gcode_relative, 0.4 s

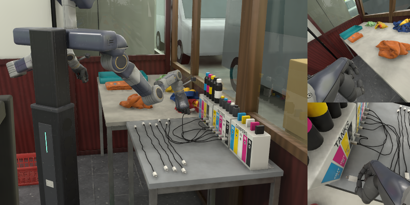R 621 -361 49, 56 -7 -83, -74 -48 -47, 0, tips 16 39 105, 19 52 107, 6 45 63, -10 43 56, -22 41 51. L 452 267 195, 11 -23 -97, -91 -42 0, 7, tips 18 -31 106, 18 -63 108, 7 -44 74, -10 -40 66, -21 -40 59. Base. Camera -1259 -1146 692, 84 46 -28, 48 -88 0

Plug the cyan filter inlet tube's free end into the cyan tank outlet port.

T1 G91 G1 X2.5 Y-3.3 Z-4.9 A0.1 B0.0 C-0.3 S0.6
T1 M100 (thumb) -1.6 -11.1 10.8
T1 M100 (index) -2.4 8.5 10.0
T1 M100 (middle) 0.0 1.3 -2.2
T1 M100 (ring) -0.9 0.8 -1.3
T1 M100 (little) -0.5 1.4 -1.4
T2 G91 G1 X0.0 Y0.0 Z0.0 A0.0 B0.0 C0.0 S6.9
